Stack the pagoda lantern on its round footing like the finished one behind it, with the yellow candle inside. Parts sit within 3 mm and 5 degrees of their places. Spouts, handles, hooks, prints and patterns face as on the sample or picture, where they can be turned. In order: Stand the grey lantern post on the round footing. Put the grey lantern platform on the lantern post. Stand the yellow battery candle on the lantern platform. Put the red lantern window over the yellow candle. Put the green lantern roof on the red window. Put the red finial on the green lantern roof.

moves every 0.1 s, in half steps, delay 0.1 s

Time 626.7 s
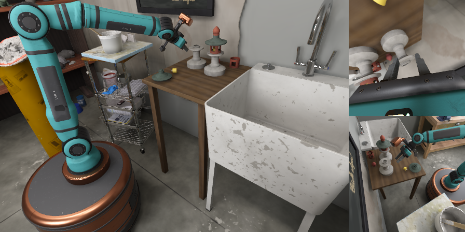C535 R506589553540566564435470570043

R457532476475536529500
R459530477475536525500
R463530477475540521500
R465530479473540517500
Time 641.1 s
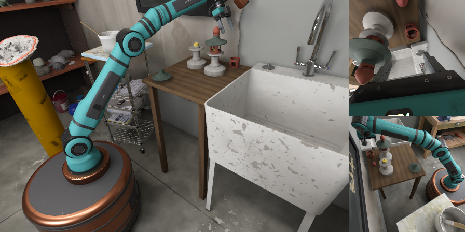C535 R573571552534588467569500572084

R572616493
R548628492
R526630491
R512618492500500498500
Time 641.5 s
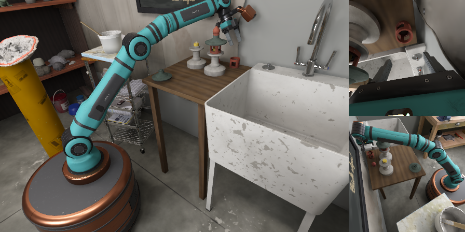C535 R584589551536587466569500573084

R502594494
R498560498
R496530498
hold
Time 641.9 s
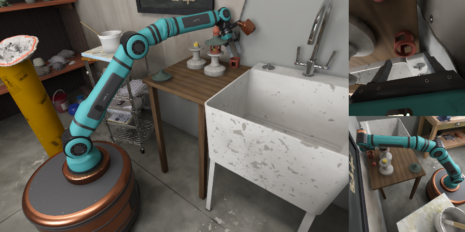C535 R585605550536587466569500573084

hold
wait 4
R496494502
hold
hold
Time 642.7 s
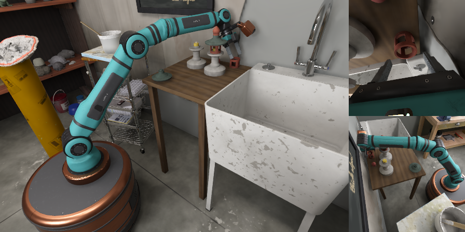C535 R585605550536587466569500573084

hold
hold
R498508500
R498522500500498500500
R498536500
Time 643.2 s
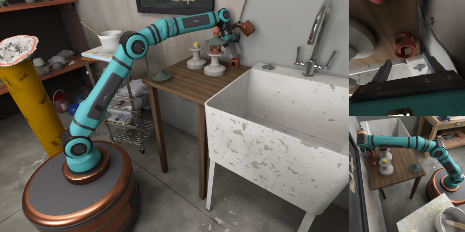C535 R585606550536587466569500573084

R498542498
R498536498
R498526500
R498514500
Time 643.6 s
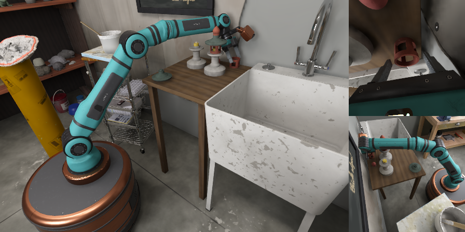C535 R585613550536587466568500573084

hold
hold
R496496500500500500466
hold
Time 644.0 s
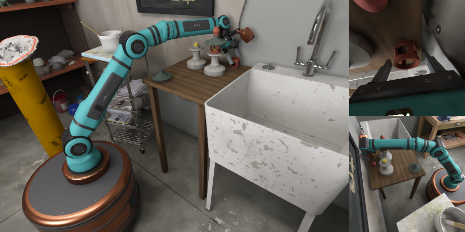C535 R585614550537587466568500573082

hold
R498496500
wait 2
R498480500
R500460500
